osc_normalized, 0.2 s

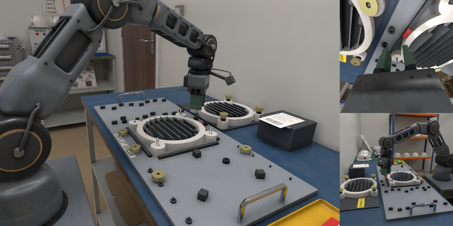R 569 135 885, 0 -1 -100, -72 -69 1, 31. Base. Camera 132 -475 1129, 45 82 -35, 88 -47 3

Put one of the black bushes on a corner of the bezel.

[0.054, 0.077, -0.005, 0.011, 0.006, 0.416, 0.35, 0.000, 0.000, 0.000]
